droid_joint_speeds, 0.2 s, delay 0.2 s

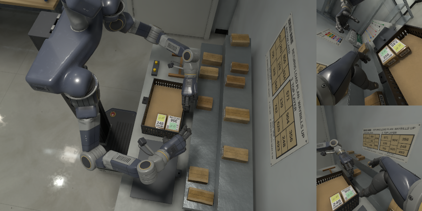R joints 73 39 -50 93 100 -85 -23, 455 -241 313, -1 71 -70, 81 42 42, 91, tips 15 -6 124, 23 99 126, 7 100 125, -10 40 66, -21 39 60. L joints 33 47 -67 86 79 -66 -62, 491 0 186, 19 -22 -96, 5 98 -21, 78, tips 15 -1 125, 23 -94 126, 6 -94 125, -10 -40 66, -21 -39 60. Torso joints 653. Base. Camera 448 -649 1312, -8 47 -88, 98 18 0

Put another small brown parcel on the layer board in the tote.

[0.00, 0.00, 0.00, 0.00, 0.00, 0.00, 0.00, 0.05, 0.000, 0.000, 0.000, 0.000, 0.000, 0.000, 0.000, 0.000, 0.000, 0.000, 0.000, 0.000, 0.000, 0.000, 0.000, 0.23, 0.12, 0.17, -0.10, -0.03, -0.01, -0.47, 0.28, 0.000, -0.002, 0.000, 0.002, 0.001, 0.000, 0.000, 0.000, 0.000, 0.000, -0.002, 0.007, -0.001, 0.000, 0.006, 0.000, 0.000, 0.000, 0.00]
